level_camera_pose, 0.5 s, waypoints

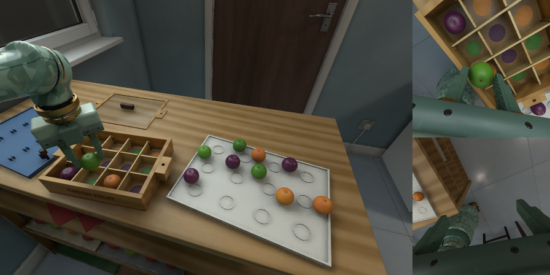R 530 154 125, 0 100 0, 90 0 -44, 110. L -274 341 320, 1 100 0, 84 -1 55, 41. Base. Head 26 41. Camera 457, 0 66 75, 100 0 0
R633538281500600500590500456110 L431585330501600500584499555041 B500500500 E500500

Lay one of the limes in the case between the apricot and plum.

L424589331501600501583499555040
